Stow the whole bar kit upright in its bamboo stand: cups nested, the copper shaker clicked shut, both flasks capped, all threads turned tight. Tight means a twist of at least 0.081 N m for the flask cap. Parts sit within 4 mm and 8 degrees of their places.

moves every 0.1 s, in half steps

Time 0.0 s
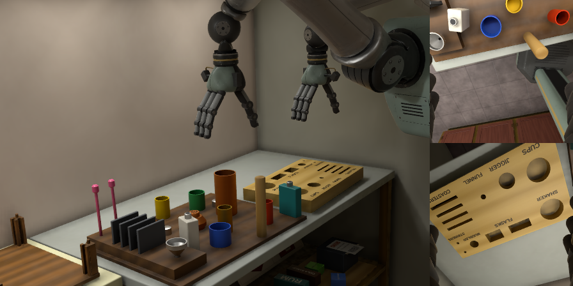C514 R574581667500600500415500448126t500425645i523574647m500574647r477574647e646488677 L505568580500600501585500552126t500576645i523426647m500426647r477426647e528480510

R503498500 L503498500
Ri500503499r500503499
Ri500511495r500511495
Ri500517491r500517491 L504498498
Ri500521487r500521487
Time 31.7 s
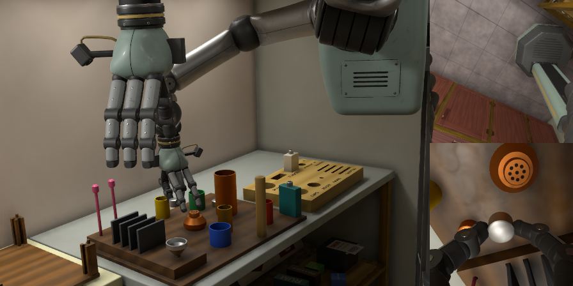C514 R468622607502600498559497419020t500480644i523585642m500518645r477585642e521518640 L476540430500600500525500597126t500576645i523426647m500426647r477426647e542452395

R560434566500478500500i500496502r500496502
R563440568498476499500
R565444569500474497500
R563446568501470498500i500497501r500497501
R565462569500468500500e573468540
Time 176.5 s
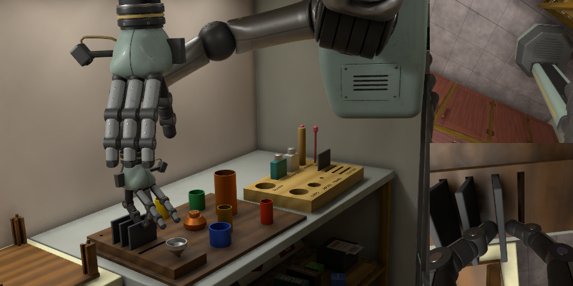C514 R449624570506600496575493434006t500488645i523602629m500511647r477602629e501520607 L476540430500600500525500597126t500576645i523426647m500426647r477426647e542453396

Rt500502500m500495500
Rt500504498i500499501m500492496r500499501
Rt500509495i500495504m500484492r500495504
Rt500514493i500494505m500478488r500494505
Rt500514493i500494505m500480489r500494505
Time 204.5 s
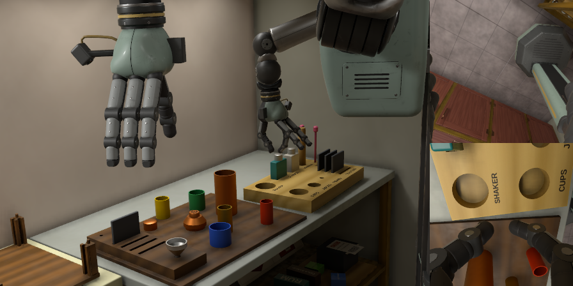C514 R539606659507600495578491438014t500483644i523603629m500515646r477603629e602504664 L476539430500600500525500597126t500576645i523426647m500426647r477426647e541453395

R415494433
R415494433
R414494434499502502500
R414494434e409524499
R415498430e395510493
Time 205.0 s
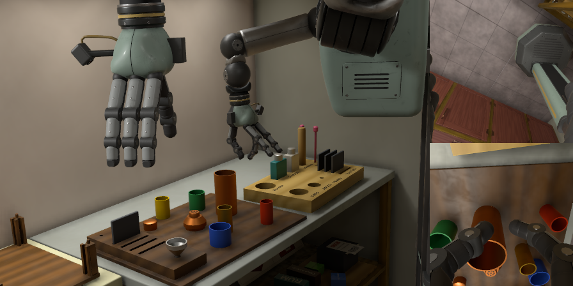C514 R515605640507600495577491437014t500483644i523603629m500515646r477603629e579513665 L476539430500600500525500597126t500576645i523426647m500426647r477426647e541453395

R414498432502502501500e390500487
R415500433e392490481
R417500434e393478474
R415502433e388470464
R417504434e390470456
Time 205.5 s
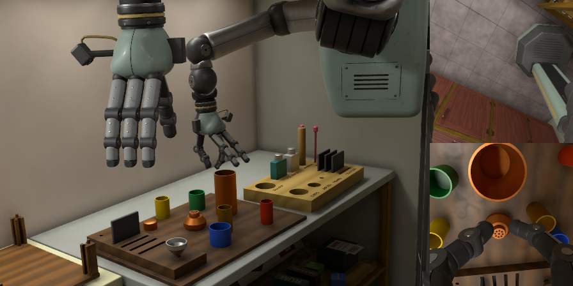C514 R491606622507600495577492436014t500483644i523603629m500515646r477603629e549509659 L476539430500600500525500597126t500576645i523426647m500426647r477426647e542453395

R417508431500502500500e390470446
R417512431e396478438
R417512434e407494434
R417512434e415510430
R419514435500502503500e423516426
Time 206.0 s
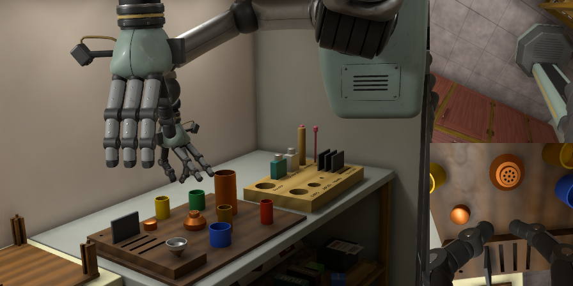C514 R467609604507600496576492435014t500483644i523603629m500515646r477603629e522505642 L476540430500600500525500597126t500576645i523426647m500426647r477426647e542453396

R417514434e425516417
R419512435
R420514434
R420516434
R428516443502502501500
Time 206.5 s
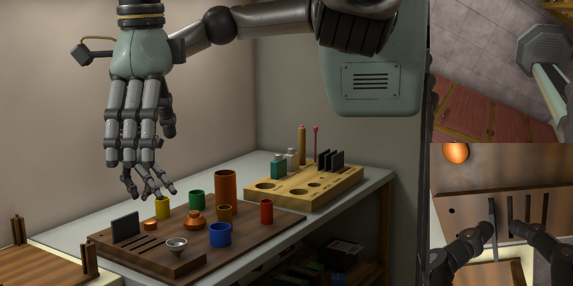C514 R444614585506600496575492435014t500483644i523603629m500515646r477603629e504510617 L476540430500600500525500597126t500576645i523426647m500426647r477426647e542453395

R444518455
R463518473
R483510489499500502500
hold
R505498504
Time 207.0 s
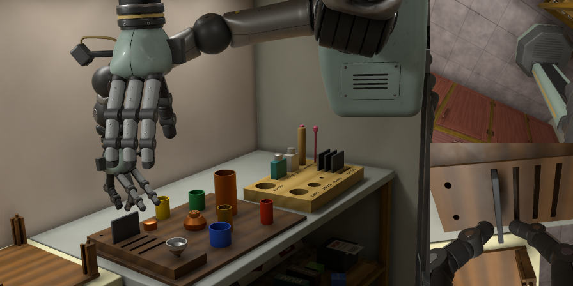C514 R436617580506600496575493434014t500483644i523603629m500515646r477603629e498515600 L476540430500600500525500597126t500576645i523426647m500426647r477426647e542453395

hold
hold
hold
R504500501
R506500505
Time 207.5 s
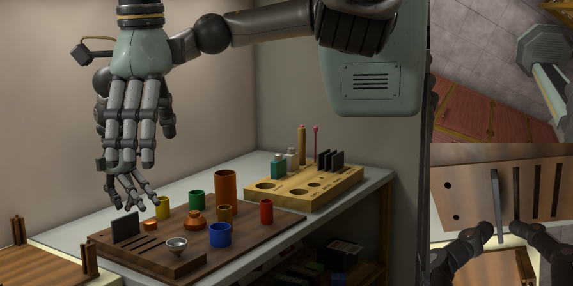C514 R436617580506600496575493434014t500483644i523603629m500515646r477603629e498515600 L476540429500600500525500597126t500576645i523426647m500426647r477426647e542453395

R506498505
hold
hold
hold
R504514501m500498499
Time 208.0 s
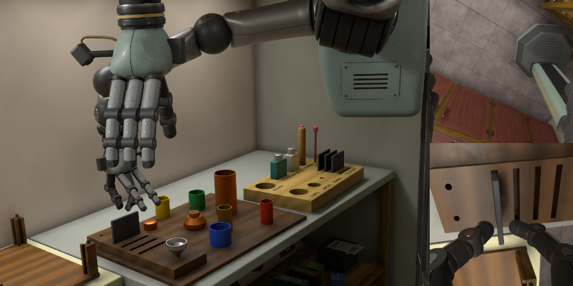C514 R436617580506600496575493434014t500483644i523603629m500515646r477603629e498515601 L476540430500600500525500597126t500576645i523426647m500426647r477426647e542453395

R504530501500500503500t500504499i500497503m500493498r500497503
R505534504t500501500i500499500m500499500r500500501
R502526504499502502500t500503499i500498501m500495499r500498502
R504516501t500499501i500501499m500503501r500501499
Ri500504496m500503501
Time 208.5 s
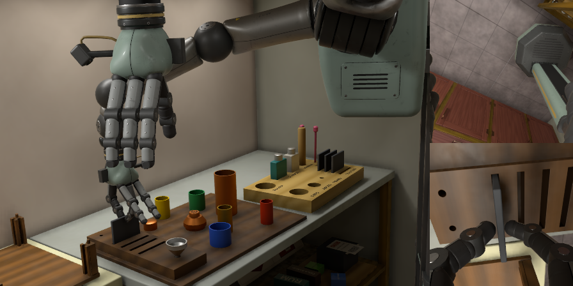C514 R437624580505600496575493434009t500485644i523599633m500512646r477601631e499520599 L476540430500600500525500597126t500576645i523426647m500426647r477426647e542453395

Ri500504496
Ri500504496
hold
Ri500504496
R503498502
hold
hold
Ri500504496
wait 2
Rt500504500m500497500
Rt500505500m500495500
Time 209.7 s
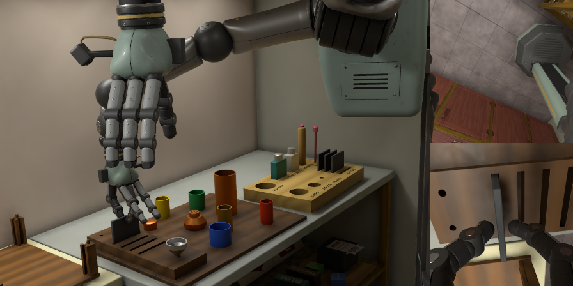C514 R437624580505600496575494434012t500484645i523598633m500514646r477601631e499520599 L476540430500600500525500597126t500576645i523426647m500426647r477426647e542453395

Rt500505500
Rt500505500m500495500
Rt500505500m500495500
Rt500503499i500504496m500495498r500501499
R505498504t500508496i500502499m500487494r500499501
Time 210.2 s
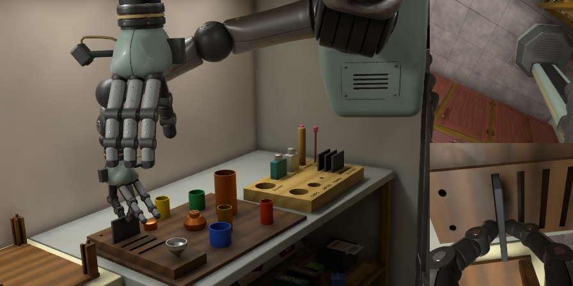C514 R437624580505600496575494434003t500489646i523598633m500510647r477601631e499520599 L476540430500600500525500597126t500576645i523426647m500426647r477426647e542453395

Rt500513493i500498501m500479488r500496504
Rt500514492i500495504m500479488r500493506
Rt500515493i500494505m500478489r500492506
Ri500493505
Rr500494504
